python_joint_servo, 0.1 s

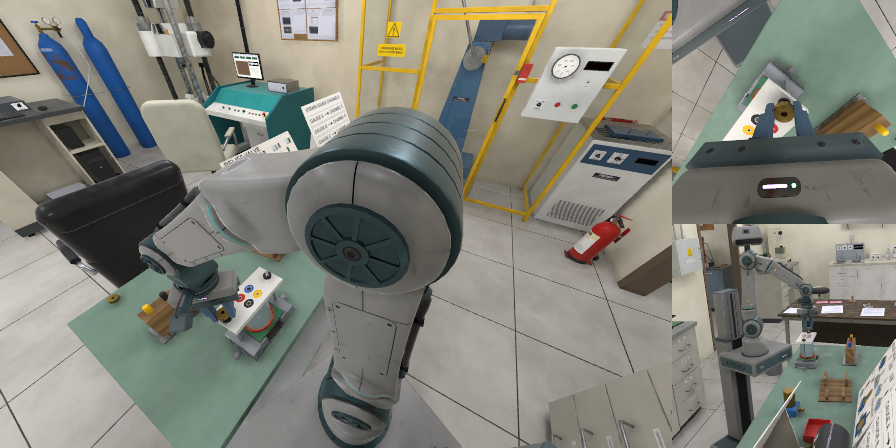R joints -36 -3 -5 129 -1 54 -128, 338 164 1043, 1 -1 -100, 35 94 0, 26. Torso joints 509. Base. Camera -8 101 1528, 61 -44 -66, -59 -81 0
arm.servo_j([-0.630, -0.058, -0.086, 2.255, -0.020, 0.940, -2.230])
arm.gripper.move(0.026)
torso.move(0.509)
base.move(0.000, 0.000, 0.000)

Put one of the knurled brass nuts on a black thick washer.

arm.servo_j([-0.629, -0.055, -0.086, 2.258, -0.019, 0.936, -2.231])
arm.gripper.move(0.016)
